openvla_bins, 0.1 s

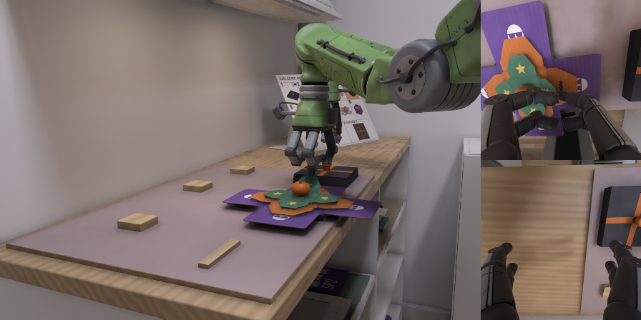R 237 -69 1248, 2 98 19, -43 18 -88, 126, tips 19 -82 142, 18 81 142, -18 81 142, -18 -81 142. L 145 28 915, -1 99 12, 57 -9 81, 0, tips 0 1 147, 18 -11 109, -18 -11 108, -18 11 108. Base. Camera 1124, -2 -98 -18

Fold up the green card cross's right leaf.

128 128 128 128 128 128 254 128 128 128 128 128 128 128 128 128 128 128 128 125 128 122 132 128 127 0 128 128 128 128 128 128 128 128 128 128 128 128 128 128 128
